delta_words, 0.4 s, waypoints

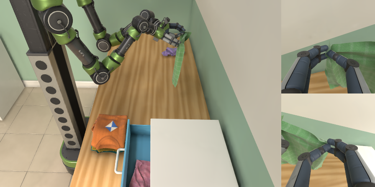R 198 606 1078, 87 39 -29, -13 -39 -91, 0, tips 0 -2 141, 12 6 145, -12 2 143. L 245 606 1209, 98 20 -2, -10 41 -91, 0, tips 0 5 141, 12 -8 145, -12 -6 144. Base. Camera 1765, -1 67 74, 100 1 0

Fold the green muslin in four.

R right 9 up 81 near 6 tipnear 1 tipright 3t500512494i500486494m500492496 L right 7 up 79 near 5 ccw 1t500487493i500515493m500512494 B500500500
